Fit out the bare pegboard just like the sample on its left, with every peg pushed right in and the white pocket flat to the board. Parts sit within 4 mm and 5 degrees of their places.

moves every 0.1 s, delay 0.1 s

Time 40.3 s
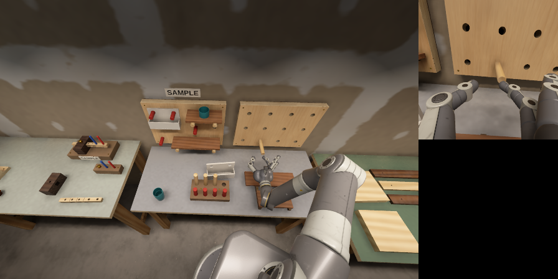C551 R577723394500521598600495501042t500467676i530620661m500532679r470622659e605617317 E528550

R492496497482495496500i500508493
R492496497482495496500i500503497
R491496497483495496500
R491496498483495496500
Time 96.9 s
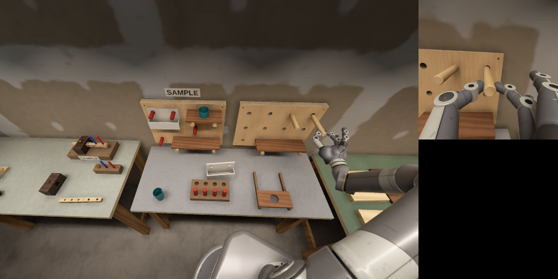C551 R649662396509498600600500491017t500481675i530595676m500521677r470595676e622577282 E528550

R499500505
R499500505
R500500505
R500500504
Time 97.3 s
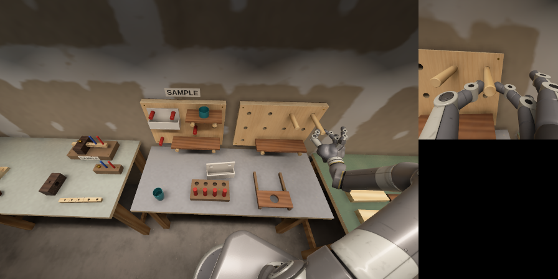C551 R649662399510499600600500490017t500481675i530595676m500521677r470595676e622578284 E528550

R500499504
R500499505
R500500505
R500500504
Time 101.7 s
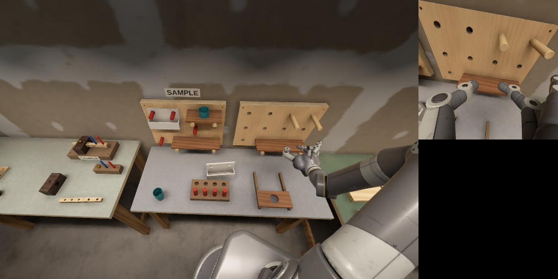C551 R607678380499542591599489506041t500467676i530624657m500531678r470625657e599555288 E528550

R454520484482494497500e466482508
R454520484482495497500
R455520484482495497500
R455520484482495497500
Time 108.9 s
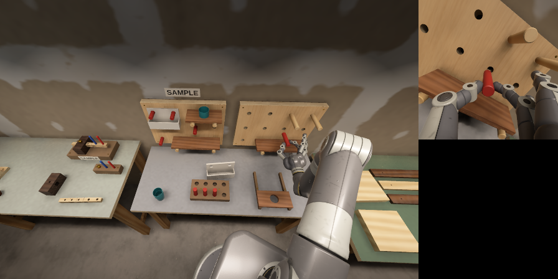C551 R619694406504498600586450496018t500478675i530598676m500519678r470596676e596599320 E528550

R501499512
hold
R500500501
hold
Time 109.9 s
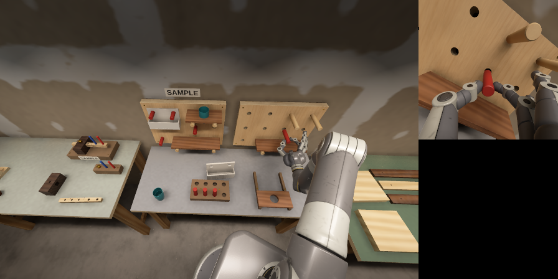C551 R619693408504498600586450496018t500478675i530598676m500519678r470596676e595600321 E528550

R500499505
R501499505
R501499505
R500500504
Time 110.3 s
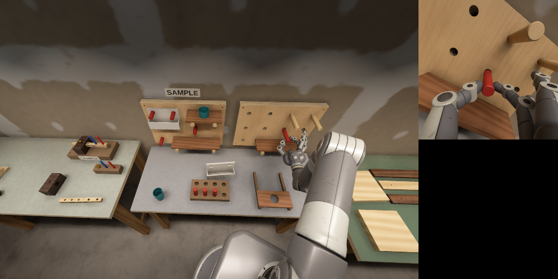C551 R619693410504498600586450496018t500478675i530598676m500519678r470596676e594600322 E528550

R500500504
R500499505
R500499505
R500500505
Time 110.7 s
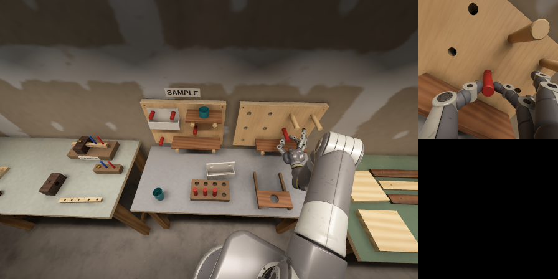C551 R619693413504498600586450496018t500478675i530598676m500519678r470596676e594601322 E528550

R500500505
R500500505
R500500504
hold
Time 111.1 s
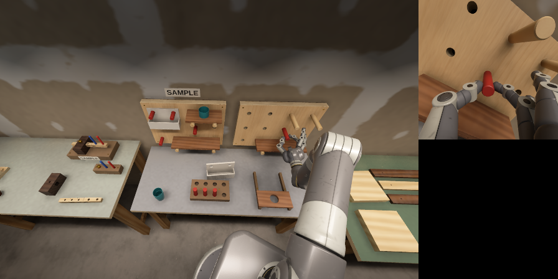C551 R619693415504498600586450496018t500478675i530598676m500519678r470596676e593601323 E528550

hold
hold
R500500503t500515494m500476489
R500500505t500501500m500499500
R500500506t500499500m500501500
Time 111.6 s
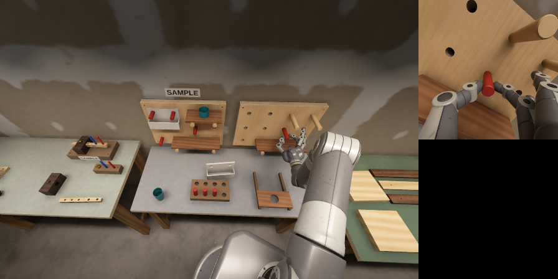C551 R619693416504498600586450496019t500478675i530598676m500519678r470596676e593602323 E528550

R500500506t500497500m500502500
R500500505t500496500m500502500
R500500503t500492500i500508496m500509500r500508496
R500500503t500490500i500515491m500510499r500518490
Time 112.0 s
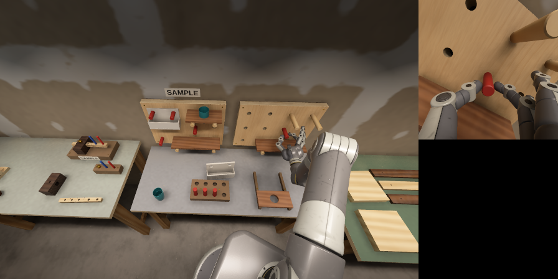C551 R619693418504498600586450496026t500474675i530598676m500523678r470596676e592602323 E528550

R500499500t500494500i500518488r500520488
R500500488i500515489m500503500r500518488e501498499
R498501476i500511492r500512491e505495496
R491504474i500508493r500507494e507496495
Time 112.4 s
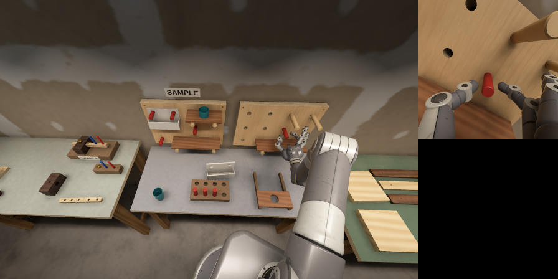C551 R619693415504498600586450496042t500467675i530618663m500531678r470619662e593601323 E528550

R485507480r500503497e505500497
R485508494i500504496r500503497e500504501
R488506507i500503497e495508505
R493503515
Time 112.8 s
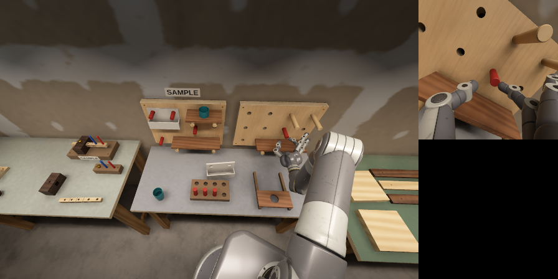C551 R613696410504498600586450496041t500467675i530620661m500531678r470622660e593602323 E528550

R498502516
R500500516i500503497r500504496
R499500518
R498501522i500503497m500502502
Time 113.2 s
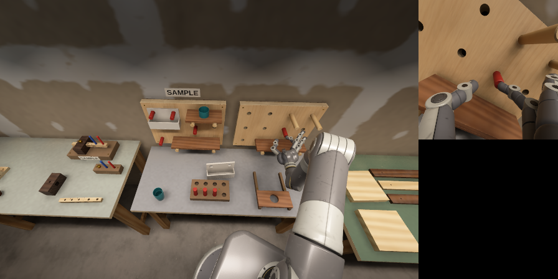C551 R613696415505497600586449494039t500467675i530618663m500529675r470622659e591604326 E528550

R497502524i500507494
R496502523i500507494m500505506
R495503522i500507493m500506508
Ri500503497m500507509
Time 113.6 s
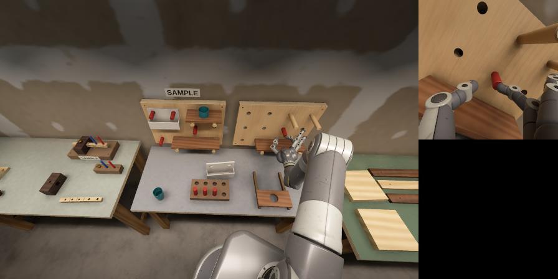C551 R613696417507496600586449492038t500467675i530623659m500528672r470622659e591605327 E528550

Rm500508510
R496502522m500508510
R497502517m500508510
R497502511m500509510
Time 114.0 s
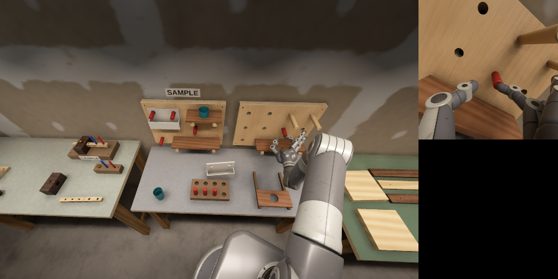C551 R613697416508496600586449491040t500467675i530625656m500530676r470622659e591605326 E528550

R495501500e496491500
R492501488495496501500
R485502478491497501500
R477502469488498501500m500497497
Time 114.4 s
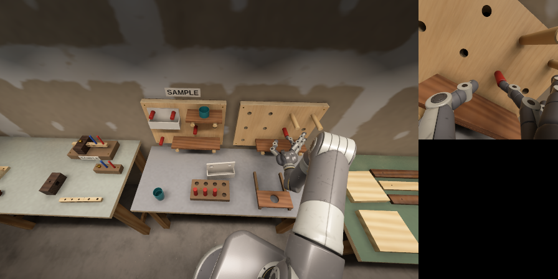C551 R610697409506501600586450496048t500467675i530625656m500538684r470622659e590599323 E528550

R467504469485499501500m500494495e474466502
R460507474482499501500m500495495e463464504
R456507477481499501500e459464502
R456507476481500501500e457465499
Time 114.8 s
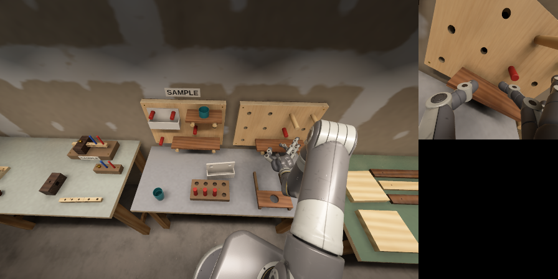C551 R593701395504528596587452510042t500467675i530625656m500532679r470622659e577584324 E528550

R456507476481500501500e455466496
R456507476481500500500
R455508477481500500500
R455508477480499501500
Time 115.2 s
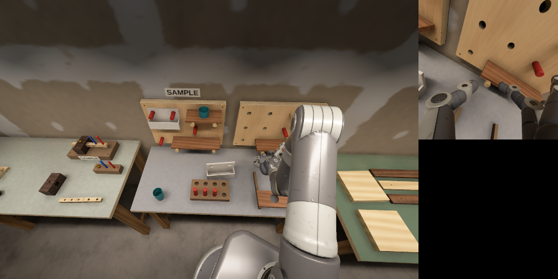C551 R573705385504553585588457523042t500467675i530625656m500532678r470622659e558570321 E528550

R455507477480499501500e459472484
R456507477481500501500e460475483
R456508477481500501500
R457508477480500500500
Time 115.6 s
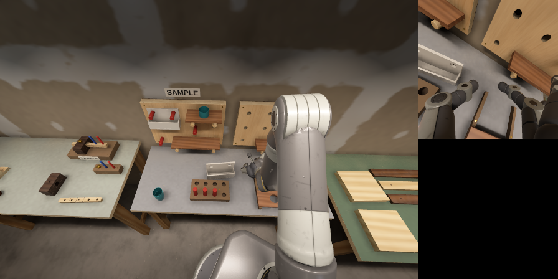C551 R556708375502573569588466533042t500467675i530625656m500532678r470622659e542559315 E528550

R457508477480500500500
R456508478481500501500
R456508479481500501500
R457508479480500501500
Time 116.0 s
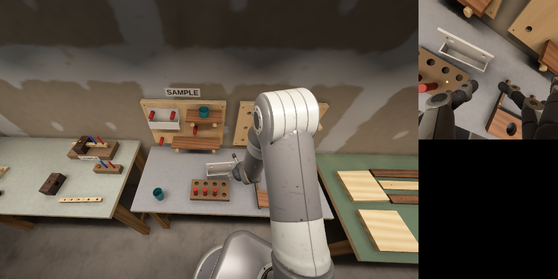C551 R534713363501591542588479542042t500467675i530625656m500532678r470622659e530554308 E528550

R456509479480499501500
R457509479481499501500
R459510480482500501500
R462512481483500500500
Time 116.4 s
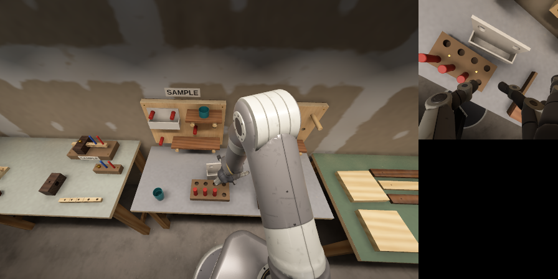C551 R515717353500599515588493546042t500467675i530625656m500532678r470622659e521556307 E528550

R471515485487500500500
R481517491491500501500
R491515495
R498510499
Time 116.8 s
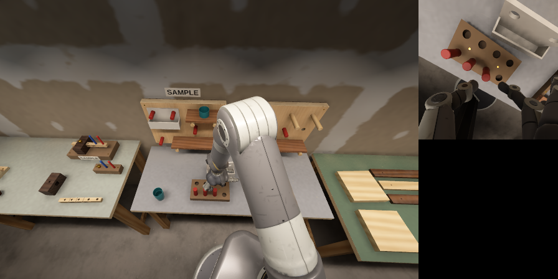C551 R506723348500600500588500547042t500467675i530625656m500532678r470622659e516563311 E528550

R499505500
hold
R501500500
hold
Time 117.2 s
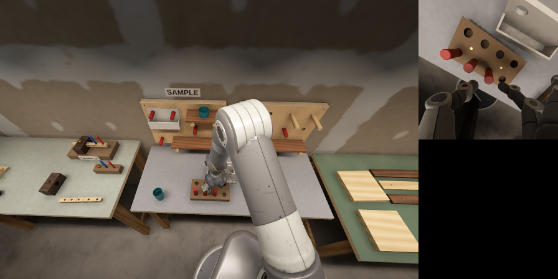C551 R506725348500600500588500547042t500467675i530625656m500532678r470622659e516564312 E528550

hold
hold
hold
R500505500t500504501m500495500r500503497
R501512500
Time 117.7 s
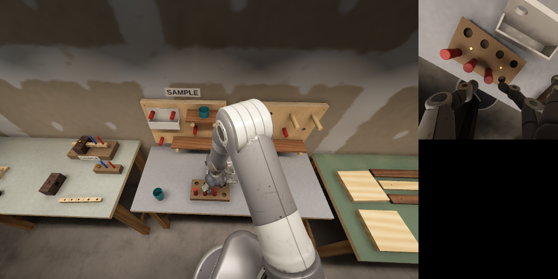C551 R506726348500600501588500547040t500467676i530625656m500531678r470622660e516565313 E528550

R501519500t500505500m500495500
R501524500t500506500m500495500
R501521501500500500500t500506500m500495500
R501514500t500505500m500495500
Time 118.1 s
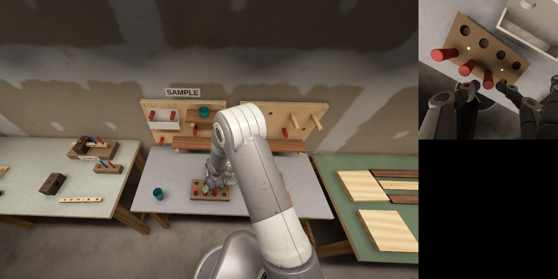C551 R506735348500600500588500547027t500474676i530625656m500524678r470621660e515572317 E528550

R500506500t500506500m500495500
R500502500t500506500m500495500
Rt500505498i500499501m500492497r500503497
Rt500516493i500494505m500474488r500500499
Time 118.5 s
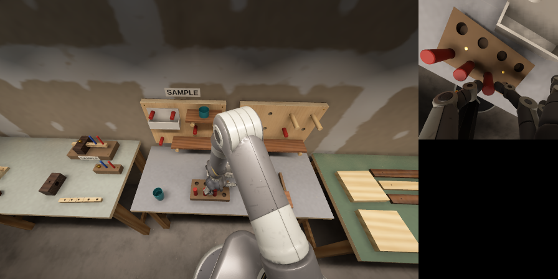C551 R506737348500600500588500547021t500477676i530625656m500522679r470621660e515574318 E528550

Rt500526487i500493506m500459477r500497503
Rt500529485i500492506m500456474r500494505
Rt500529486i500492506m500456475r500494505
Ri500492506r500493505
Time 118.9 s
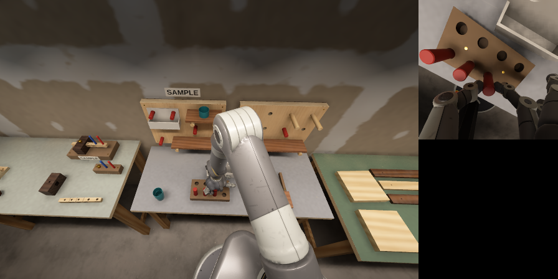C551 R506737348500600500588500547018t500479675i530617663m500520677r470616665e515574318 E528550

R500498500i500492505r500495504
R500494500i500492505r500496503
R500487500i500492505
R500476500i500492505m500455474e506481490
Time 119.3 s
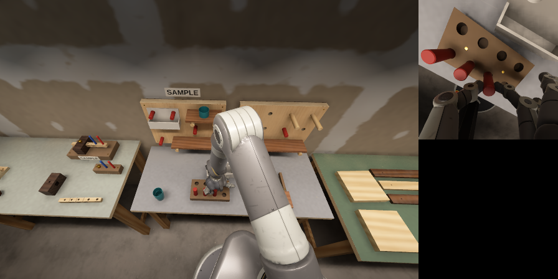C551 R506735348500600500588500547018t500479675i530607670m500520677r470609670e515571317 E528550

R502467501i500492505
R507463504503499499500t500528487i500492504
R513463508506498498500
R522467514510497497500
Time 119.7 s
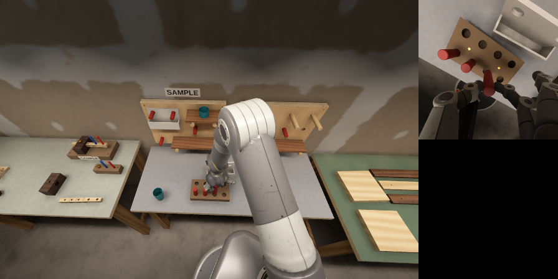C551 R509718350501600505587497548018t500479675i530597676m500520677r470608670e518559308 E528550

R531470519513496495500
R535472522516496495500
R536473523517496495500
R537474523517496494500
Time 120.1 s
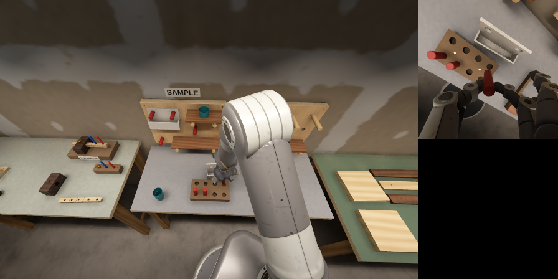C551 R524706360506596528584479551018t500479675i530596676m500520677r470608670e518550299 E528550

R538474524518496494500
R538474524518495494500
R538474525518495494500
R538475525518496494500
